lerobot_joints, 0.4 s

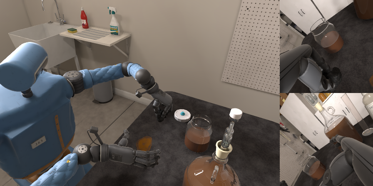R joints 103 22 -88 106 8 -45 164, 649 118 158, 21 96 -17, 98 -21 0, 96, tips 17 -37 106, 32 130 106, 6 131 107, -20 131 104. L joints 102 65 -65 111 62 -89 56, 624 359 99, 2 0 -100, -97 -25 -2, 14, tips 15 -18 124, 23 -47 123, 6 -49 126, -13 -41 57. Torso joints 134. Camera 901 -296 722, -44 69 -57, 85 52 -2
{"right_j1.pos": 102.7, "right_j2.pos": 21.8, "right_j3.pos": -87.8, "right_j4.pos": 106.4, "right_j5.pos": 8.4, "right_j6.pos": -44.8, "right_j7.pos": 163.6, "right_grip.pos": 100, "right_thumb_x.pos": 16.6, "right_thumb_y.pos": -36.6, "right_thumb_z.pos": 106.4, "right_index_x.pos": 31.8, "right_index_y.pos": 129.7, "right_index_z.pos": 106.0, "right_middle_x.pos": 5.6, "right_middle_y.pos": 131.0, "right_middle_z.pos": 107.4, "right_ring_x.pos": -20.5, "right_ring_y.pos": 130.7, "right_ring_z.pos": 104.1, "left_j1.pos": 101.7, "left_j2.pos": 64.6, "left_j3.pos": -64.9, "left_j4.pos": 111.1, "left_j5.pos": 61.9, "left_j6.pos": -88.7, "left_j7.pos": 56.1, "left_grip.pos": 14, "left_thumb_x.pos": 15.3, "left_thumb_y.pos": -17.6, "left_thumb_z.pos": 123.9, "left_index_x.pos": 23.4, "left_index_y.pos": -46.6, "left_index_z.pos": 123.5, "left_middle_x.pos": 5.6, "left_middle_y.pos": -49.0, "left_middle_z.pos": 125.5, "left_ring_x.pos": -13.4, "left_ring_y.pos": -41.4, "left_ring_z.pos": 57.2, "t1.pos": 134.4}

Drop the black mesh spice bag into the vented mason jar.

{"right_j1.pos": 102.8, "right_j2.pos": 21.8, "right_j3.pos": -87.8, "right_j4.pos": 106.4, "right_j5.pos": 8.6, "right_j6.pos": -44.9, "right_j7.pos": 163.5, "right_grip.pos": 100, "right_thumb_x.pos": 16.7, "right_thumb_y.pos": -36.9, "right_thumb_z.pos": 106.2, "right_index_x.pos": 31.6, "right_index_y.pos": 130.0, "right_index_z.pos": 106.8, "right_middle_x.pos": 5.6, "right_middle_y.pos": 131.3, "right_middle_z.pos": 107.0, "right_ring_x.pos": -20.8, "right_ring_y.pos": 130.7, "right_ring_z.pos": 104.3, "left_j1.pos": 112.0, "left_j2.pos": 56.2, "left_j3.pos": -61.7, "left_j4.pos": 99.4, "left_j5.pos": 63.4, "left_j6.pos": -96.9, "left_j7.pos": 49.1, "left_grip.pos": 0, "left_thumb_x.pos": 18.3, "left_thumb_y.pos": -36.9, "left_thumb_z.pos": 120.4, "left_index_x.pos": 22.6, "left_index_y.pos": -41.6, "left_index_z.pos": 121.2, "left_middle_x.pos": 5.6, "left_middle_y.pos": -40.6, "left_middle_z.pos": 121.0, "left_ring_x.pos": -13.3, "left_ring_y.pos": -41.9, "left_ring_z.pos": 56.8, "t1.pos": 133.6}
